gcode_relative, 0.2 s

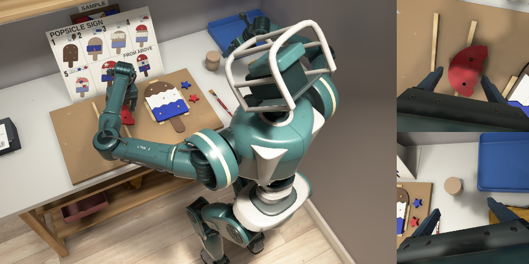R 479 -256 160, 50 5 -87, 9 -100 0, 110. L 538 272 54, 3 20 -98, -17 -96 -20, 88. Base. Camera -318 565 1158, 44 -36 -82, -59 -81 4

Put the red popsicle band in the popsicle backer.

T2 G91 G1 X-0.5 Y-0.1 Z-7.8
